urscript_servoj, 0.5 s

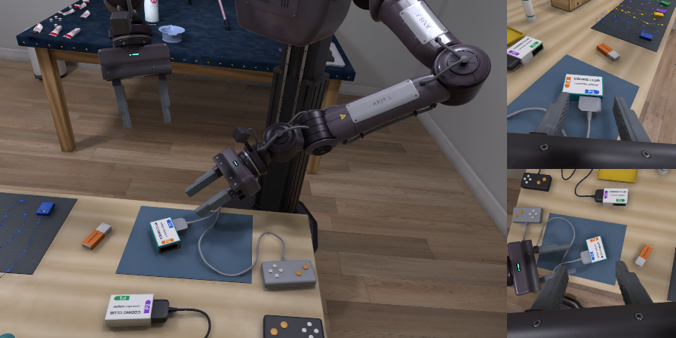R joints 91 10 -84 65 -67 3 -86, 614 88 243, 21 44 -88, 80 -59 -11, 56. L joints 45 62 -85 105 7 -21 -112, 570 168 74, 78 -38 -50, -44 -90 0, 53. Torso joints 756. Camera 963 543 570, -67 -43 -60, -60 79 11
servoj([1.5900, 0.1736, -1.4634, 1.1394, -1.1776, 0.0498, -1.5034]) # right
rq_move(124) # right
servoj([0.7831, 1.0769, -1.4811, 1.8408, 0.1218, -0.3586, -1.9556]) # left
rq_move(133) # left
set_torso([0.756])

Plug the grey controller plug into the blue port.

servoj([1.5902, 0.1721, -1.4641, 1.1362, -1.1775, 0.0508, -1.5047]) # right
servoj([0.8238, 1.2459, -1.4278, 2.0511, 0.0253, -0.4064, -1.8872]) # left
